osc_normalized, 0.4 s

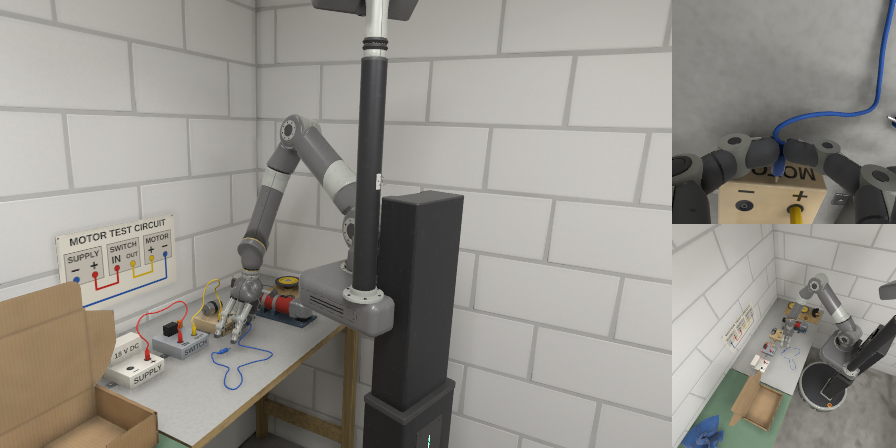R 524 82 893, 7 9 -99, -42 91 5, 3, tips 0 -16 158, 30 111 167, 0 10 160, -30 112 167. Base. Camera -651 848 1561, 69 -69 -22, -71 -71 3

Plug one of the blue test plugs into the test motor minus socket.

[0.000, -0.001, 0.056, 0.000, 0.000, 0.000, 1.00, 0.000, 0.009, -0.006, 0.000, -0.054, 0.028, 0.000, -0.027, -0.016, 0.000, -0.075, 0.042, 0.000, 0.000, 0.000]
